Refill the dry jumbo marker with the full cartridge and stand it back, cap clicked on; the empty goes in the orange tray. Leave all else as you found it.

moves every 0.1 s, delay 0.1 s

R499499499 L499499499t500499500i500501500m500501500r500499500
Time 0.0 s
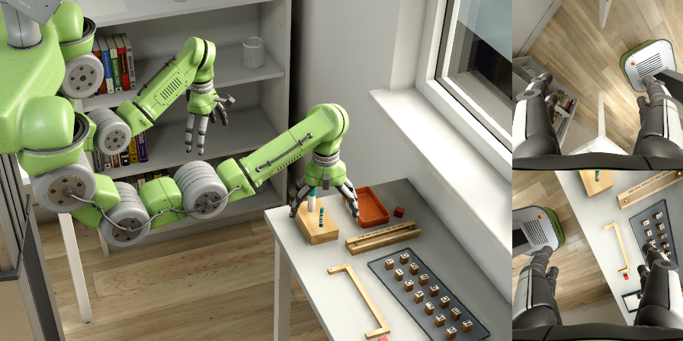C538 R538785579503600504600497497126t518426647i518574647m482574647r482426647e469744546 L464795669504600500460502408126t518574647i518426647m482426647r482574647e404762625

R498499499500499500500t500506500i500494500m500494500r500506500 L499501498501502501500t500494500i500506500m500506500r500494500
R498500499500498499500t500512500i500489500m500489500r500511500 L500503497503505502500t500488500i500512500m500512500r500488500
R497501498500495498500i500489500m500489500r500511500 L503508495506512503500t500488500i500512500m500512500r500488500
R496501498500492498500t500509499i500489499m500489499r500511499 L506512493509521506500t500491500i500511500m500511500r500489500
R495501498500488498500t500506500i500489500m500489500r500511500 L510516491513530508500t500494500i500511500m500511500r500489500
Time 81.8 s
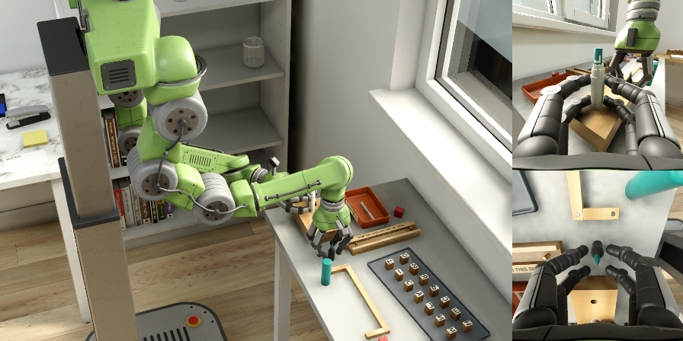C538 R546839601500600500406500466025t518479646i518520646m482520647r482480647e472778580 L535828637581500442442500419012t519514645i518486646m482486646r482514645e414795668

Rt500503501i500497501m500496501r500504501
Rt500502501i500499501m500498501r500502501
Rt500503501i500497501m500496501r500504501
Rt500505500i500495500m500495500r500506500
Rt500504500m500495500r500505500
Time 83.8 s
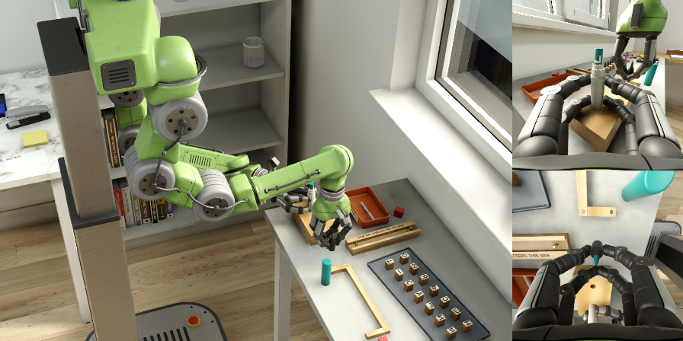C538 R545829602500600500408500460011t518486646i518513646m482505645r482495645e471775580 L535828637581500442442500419012t518514645i518486646m482486646r482514645e414795668

R487455523500463501500
R486460526500458501500
R485469528500454501500e501485506
R485478528500452500500e501494507
R487487528500450500500e502498508
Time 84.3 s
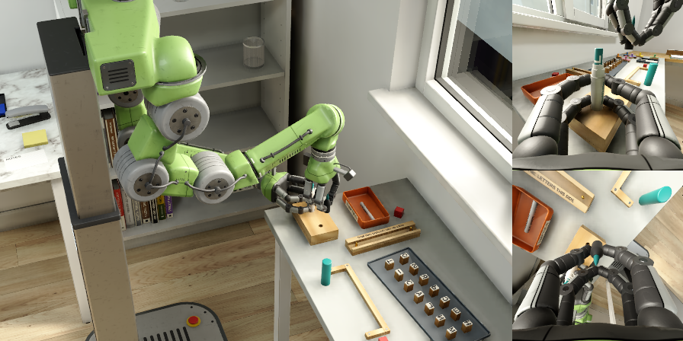C538 R539808614500600500451500413011t518486646i518513646m482505645r482495645e471764582 L535828637581500442442500419012t518514645i518486646m482486646r482514645e414795668

R488493528500448500500e502497508
R489497528500450501500e503499508
R490499526500453501500e504499508
R493502521501462500500e503499507
R496504515501472500500
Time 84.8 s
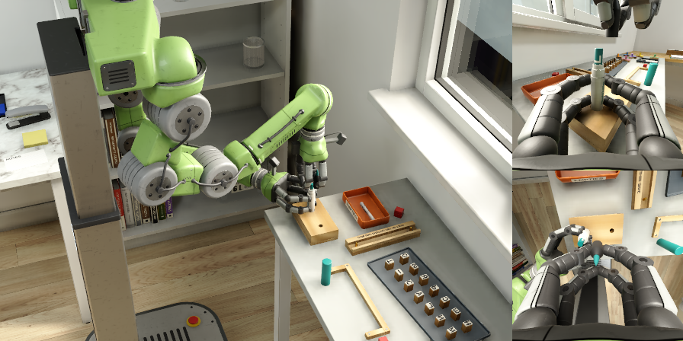C538 R533804629500600499536499407011t518486646i518513646m482505645r482495645e473763587 L535828637581500442442500419012t518514645i518486646m482486646r482514645e414796668

R497504509501484500500
R498503504500492500500
hold
hold
hold
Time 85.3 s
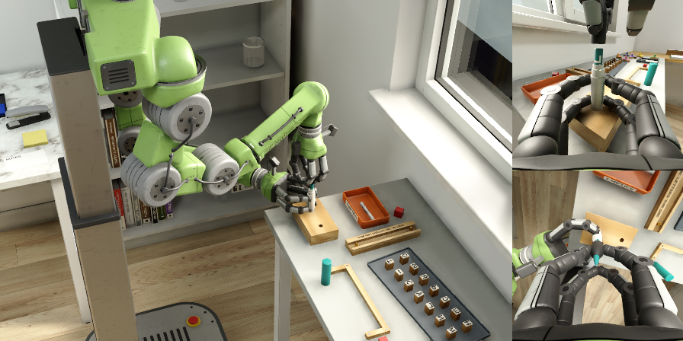C538 R532806633500600499561499421011t518486646i518513646m482505645r482495645e473763588 L535828637581500442442500419012t518514645i518486646m482486646r482514645e414795668

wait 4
R499500500
R498502500
R498506500
R498509499
R499511499
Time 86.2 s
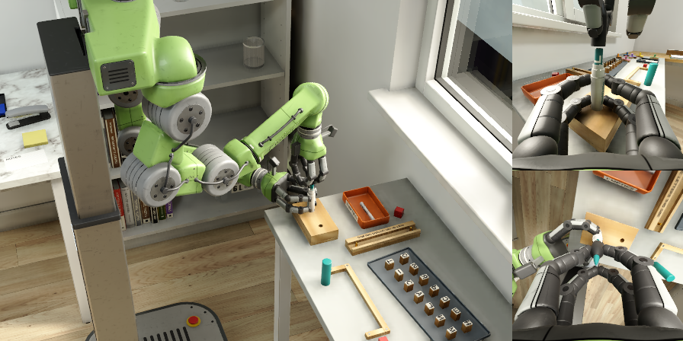C538 R532807633500600500561500421011t518486646i518513646m482505645r482495645e473764588 L535828637581500442442500419012t518514645i518486646m482486646r482514645e414795668

R499511499
R499509500
R499506500
R499504500
hold
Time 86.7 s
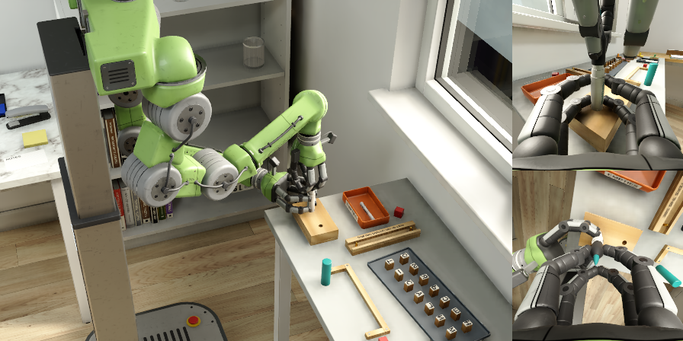C538 R532812633500600500561500421011t518486646i518513646m482505645r482495645e472766587 L535828637581500442442500419012t518514645i518486645m482486646r482514645e414795668

R499501499
Rt500520490i500468482
hold
hold
R497501503500524500500t500522489i500467481m500470480r500530480
R496501506500547500500
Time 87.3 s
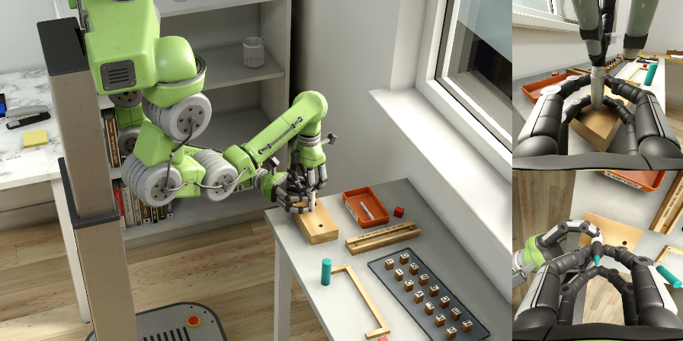C538 R532813633500600500561500421011t518486646i518513646m482505645r482495645e472767587 L535828637581500442442500419012t518514645i518486646m482486646r482514645e414795668

R496501508500559500500i500466480m500469479r500531479
R498501509500561500500
R500501509500561500500
R502501509500561500500
R504501508501561500500e508505507
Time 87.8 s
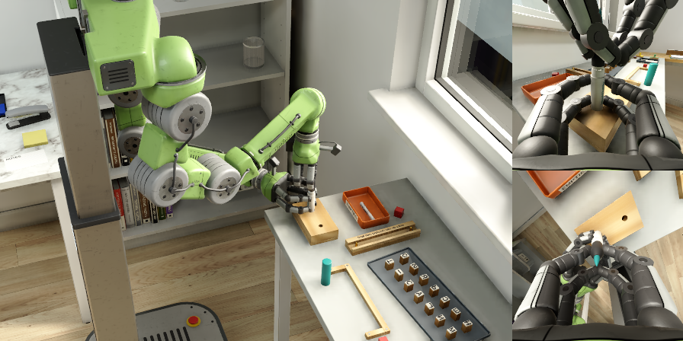C538 R531813637501600500471500404011t518486646i518513646m482505645r482495645e474772590 L535828637581500442442500419012t518514645i518486646m482486646r482514645e414795668

R506501506501561500500e507500506
R507501504500561501500e508498506
R508501503500561500500e508499506
R508501501500561500500e507500504
R508501498500560500500e506501503
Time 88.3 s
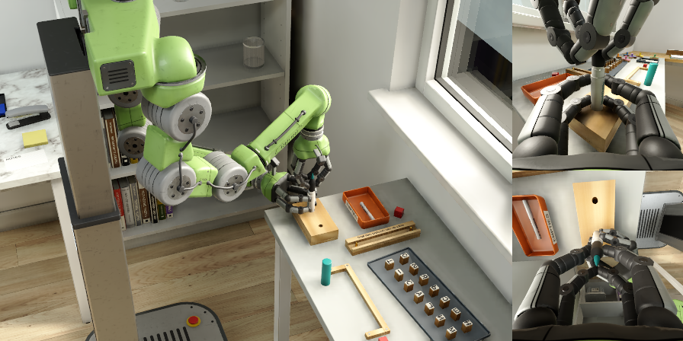C538 R534813641501600499402500481011t518486646i518513646m482505645r482495645e478772593 L535828637581500442442500419012t518514645i518486646m482486646r482514645e414796668

R508501496500560500500e506502502 Le500498500
R507501495501561500500e505502500
R506500493501562500500e504501498
R504501492500561500500e503501497
R502501491500560500500e501501497
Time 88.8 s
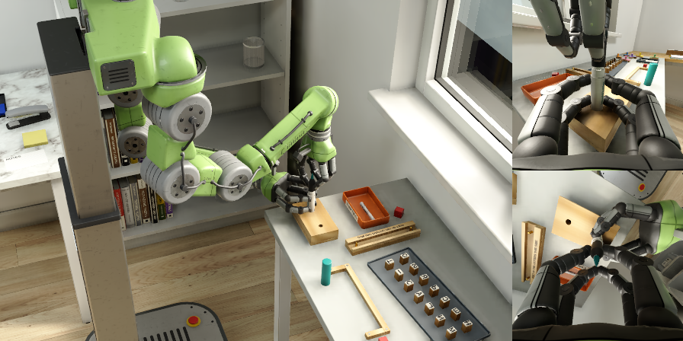C538 R539813639500600500436500577011t518486646i518513646m482505645r482495645e481773594 L535828637581500442442500419012t518514645i518486645m482486646r482514645e414795668

R501500490500560500500e498501495
R499500490500561500500e498502494
R497501490500561500500e496501494
R495501491500560500500e495500494
R493500492500560500500e493499494 Le501499500
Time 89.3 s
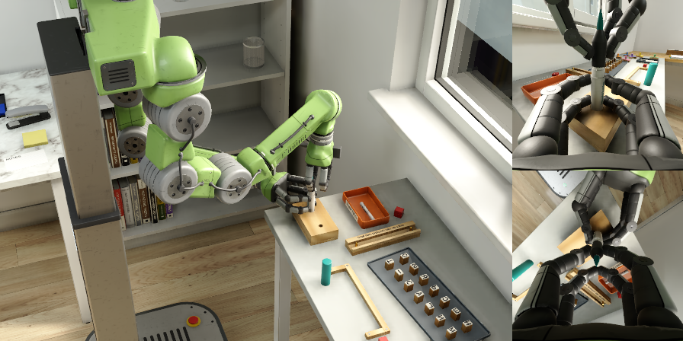C538 R539813634500600500538500593011t518486646i518513646m482505645r482495645e480773592 L535828637581500442442500419012t518514645i518486645m482486646r482514645e414795668

R492500494500560500500e492501494
R491500496500560500500e493504495
R491500498500560500500e494506497
R491500499500556500500t500517492i500473486m500476486r500524485e495508498
R493500500500536500500t500506498i500490496m500491496r500509496 Le500499500
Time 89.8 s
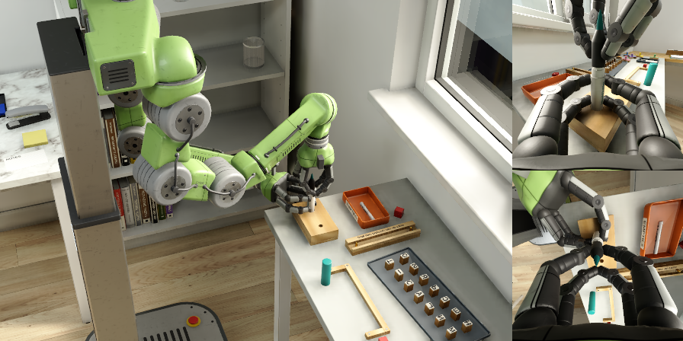C538 R536813632500600500599500511011t518486646i518513646m482505645r482495645e476774589 L535828637581500442442500419012t518514645i518486646m482486646r482514646e414796668

R497500500500515500500t500499500i500501500m500501500r500499500
Rt500499500m500501500r500499500
Rt500498500i500501500m500502500r500499500
Rt500498500i500501500r500498500
Rt500496500i500503500m500503500r500497500
Ri500504500
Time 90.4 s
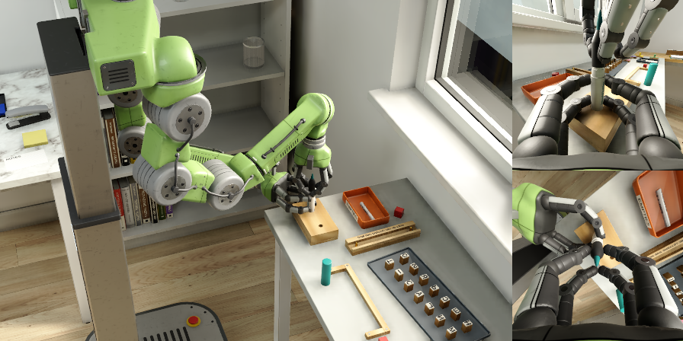C538 R534813632500600500598500478017t518483646i518516646m482508646r482493646e476775589 L535828637581500442442500419012t518514645i518486646m482486646r482514645e414795668

Rt500499500i500503500 Lt501471483r499458471
Rt500501500i500501500m500508500r500492500
R499500499500496500500t500501500i500501500m500509500r500490500
R503500499500475500500t500498500i500502500m500510500r500490500
R506499500500453500500
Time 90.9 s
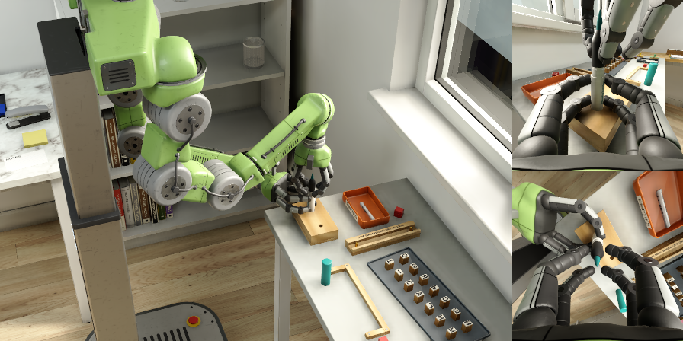C538 R534813632500600500598500480022t518481646i518519646m482515646r482486646e476775589 L535828637581500442442500419012t519514645i518486646m482486646r482514646e414795668

R508499502500441499500
R508499503500439499500
R507499505500438500500
R506499506500438500500
R504499508500438500500
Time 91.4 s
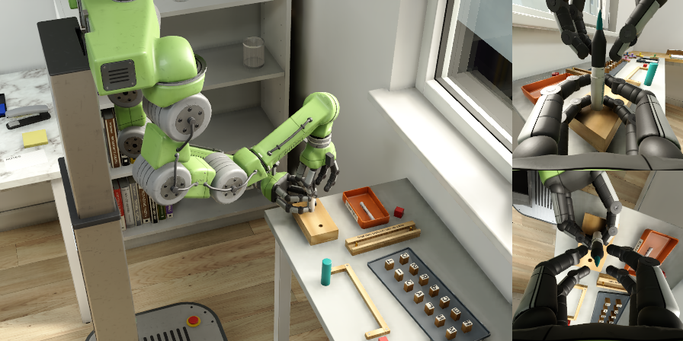C538 R538813633499600500572501570026t518479646i518521646m482521646r482480646e478770590 L535828637581500442442500419012t519514645i518486646m482486646r482514646e414795668

R502499509500439500500e502486504 Le500501500
R499499509500439500500e501487503
R497499508501439500500e499488502 Le501499500
R496499508501438500500
R494500508500438500500
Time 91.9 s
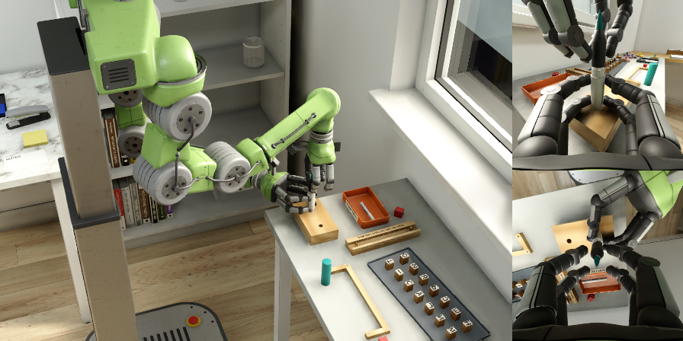C538 R539813637499600499470500595026t518479646i518521646m482521646r482479646e479764592 L535828637581500442442500419012t519514645i518486646m482486646r482514646e414795668

R492499506500438499500
R491499504500439500500e495498499
R491499502500439500500e495502498
R490500501500439500500e495504498
R490499499501438500500e493503496
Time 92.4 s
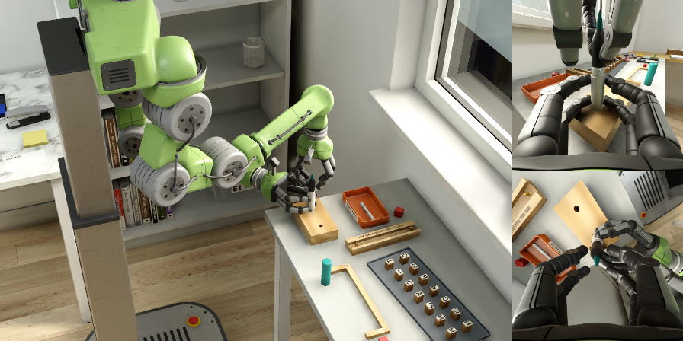C538 R536813640500600499401500516026t518479646i518521646m482521646r482479646e477761592 L535828637581500442442500419012t519514645i518486646m482486646r482514646e414796668

R490499497500438500500e493503495
R492499494500439500500e494503495
R493500493500438500500e494504494
R494499492500438500500e494505494 Le500498500
R496499491500438500500e495505494
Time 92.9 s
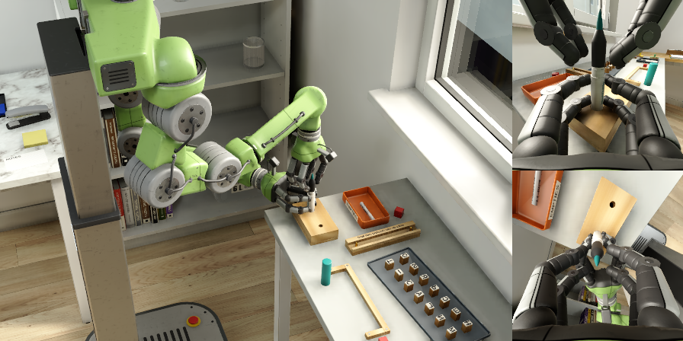C538 R532813639500600500441500420026t518479646i518521646m482521646r482479646e474763590 L535828637581500442442500419012t519514645i518486646m482486646r482514646e414796668

R498500490500438500500e496502495
R500500490500438500500e497501496
R502499491500438500500e499501497
R503500492500442500500e500500498
R503500495500463500500e500498499
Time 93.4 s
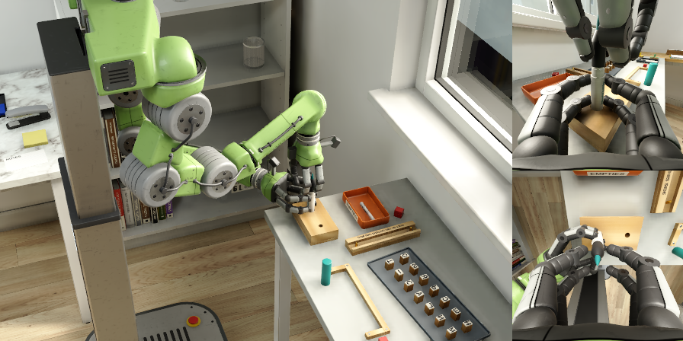C538 R531813634500600500545500411026t518479646i518521646m482521646r482479646e472765587 L535828637581500442442500419012t519514645i518486646m482486646r482514645e414796668

R501499498e500498499
R499499499e500499500
R499499499500500500500
hold
R499500500
Rt500502500i500498500m500498500r500502500
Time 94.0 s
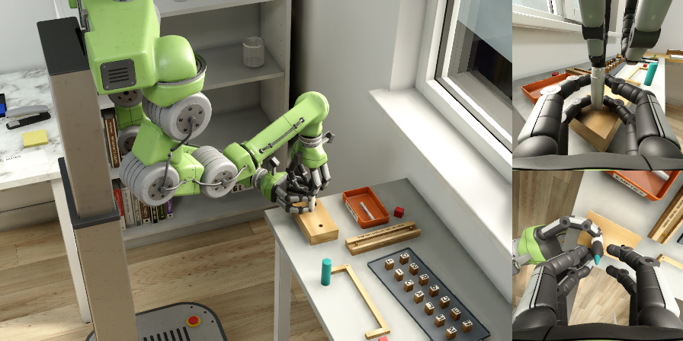C538 R532813633500600501572501430026t518479646i518521646m482521646r482479646e472764587 L535828637581500442442500419012t519514645i518486646m482486646r482514646e414795668

Rt500504500i500496500m500496500r500504500
Rt500504500
Rt500504500i500496500m500496500r500504500
Rt500504500i500496500m500496500r500504500
Rt500504500i500496500r500504500
Rt500502500i500501500m500496500r500504500
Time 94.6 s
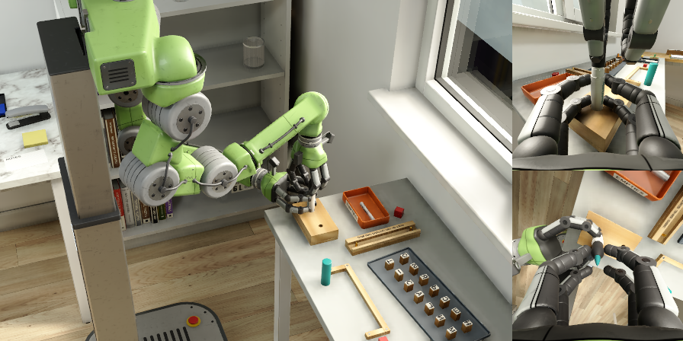C538 R532813633500600501572501430017t518484646i518517646m482516646r482484646e472764587 L535828637581500442442500419012t519514645i518486646m482486646r482514646e414795668

Rt500499500i500501500m500496500r500504500
Rr500504501
Rm500496501r500504501
Rm500496500r500505500
Rm500496500r500506499
